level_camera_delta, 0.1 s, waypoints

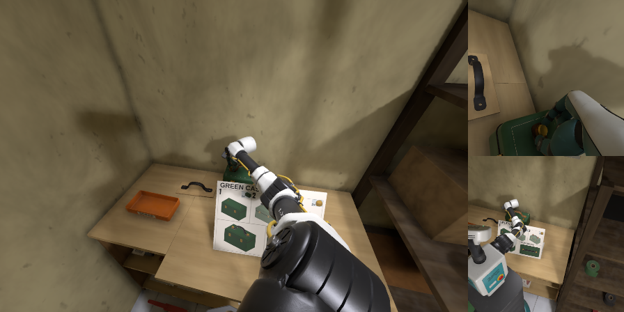R -13 623 725, 0 100 0, -52 0 85, 7, tips 15 32 124, 16 63 125, 7 44 64, -10 41 56, -22 41 51. Base. Head -54 37. Camera 1568, 0 60 80, 100 0 0

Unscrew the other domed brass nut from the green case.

R500501500501522500502t500498500i500501500m500500500r499500500l501499500 B500500500 E502500
